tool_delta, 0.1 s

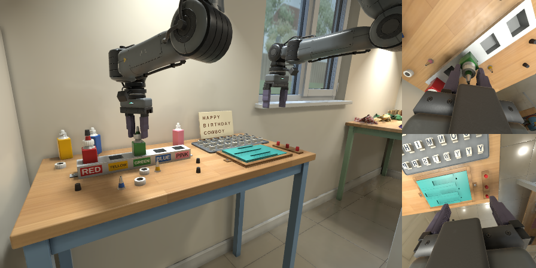R 316 63 871, 0 100 0, 85 0 52, 94. L -214 158 675, 1 100 0, 95 -1 -31, 40. Base. Camera 269, 0 22 98, 100 -2 0

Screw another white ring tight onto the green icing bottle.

R500500500 L500500500500500448500 B500500500
